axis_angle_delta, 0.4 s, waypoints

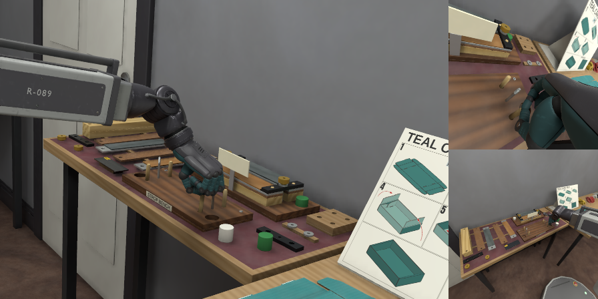R 603 132 49, -2 6 -100, 83 -55 -5, 0, tips 17 41 100, 21 51 99, 7 32 76, -8 29 69, -16 30 60. Base. Camera 149 -1017 527, 38 88 -28, 92 -37 9

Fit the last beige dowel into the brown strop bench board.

position: 0.1 0.1 -0.1; rotation: -0.30 0.95 -0.06 0.4; thumb: 0.2 0.9 -0.2; index: 0.1 -0.7 -0.2; middle: 0.0 0.0 -0.5; ring: 0.0 -0.1 -0.4; little: 0.0 0.1 -0.3
base: 0.0 0.0 0.0
